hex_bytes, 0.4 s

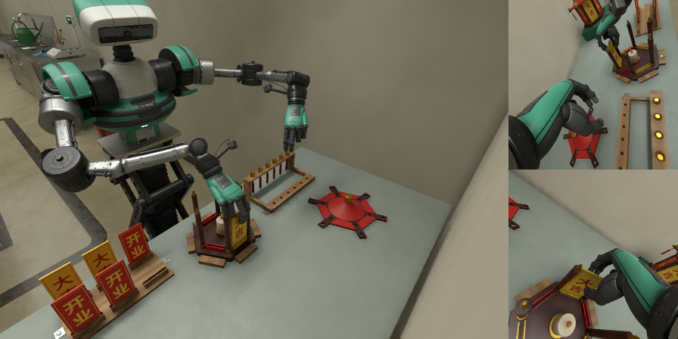R -53 542 581, 12 99 -5, 67 -12 -73, 29, tips 15 25 124, 24 69 125, 7 69 125, -10 40 66, -22 40 59. L 117 447 831, 0 100 0, 13 0 99, 34, tips 15 -22 124, 24 -71 125, 6 -71 126, -10 -40 66, -21 -39 59. Base. Camera 689, 0 55 83, 100 1 0

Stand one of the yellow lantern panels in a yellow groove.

7EE7817F1800800800B458008008008008008008008008008008008007FF7F380A800800800800800800A67800800800800800800800800800800800800800800800800800800
